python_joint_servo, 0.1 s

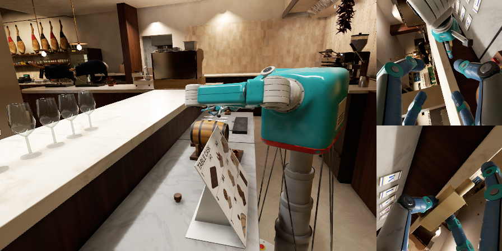R joints 85 47 -103 98 5 -59 122, 651 -184 225, 94 4 -34, 34 -11 93, 15, tips 0 -14 122, 76 0 122, 0 14 122, -85 0 118. L joints 83 28 -88 129 -2 -87 136, 429 -48 316, 86 -48 -19, -42 -44 -79, 58, tips 0 36 123, 36 0 123, 0 -36 123, -36 0 123. Torso joints 505. Base. Camera -232 1028 555, 64 -71 -28, -75 -66 -4
right.servo_j([1.481, 0.812, -1.791, 1.704, 0.095, -1.030, 2.122])
right.gripper.move(0.015)
right.move_thumb(0.000, -0.014, 0.122)
right.move_index(0.076, 0.000, 0.122)
right.move_middle(0.000, 0.014, 0.122)
right.move_ring(-0.085, 0.000, 0.118)
left.servo_j([1.457, 0.495, -1.530, 2.252, -0.043, -1.519, 2.374])
left.gripper.move(0.058)
left.move_thumb(0.000, 0.036, 0.123)
left.move_index(0.036, 0.000, 0.123)
left.move_middle(0.000, -0.036, 0.123)
left.move_ring(-0.036, 0.000, 0.123)
torso.move(0.505)
base.move(0.000, 0.000, 0.000)

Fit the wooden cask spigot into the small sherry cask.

right.servo_j([1.511, 0.838, -1.847, 1.752, -0.105, -1.016, 2.050])
right.gripper.move(0.000)
right.move_thumb(0.000, 0.011, 0.103)
right.move_index(0.076, 0.000, 0.121)
right.move_middle(0.000, -0.021, 0.092)
right.move_ring(-0.085, 0.000, 0.117)
left.servo_j([1.440, 0.436, -1.517, 2.229, -0.023, -1.579, 2.402])
left.gripper.move(0.059)
left.move_middle(0.000, -0.037, 0.123)
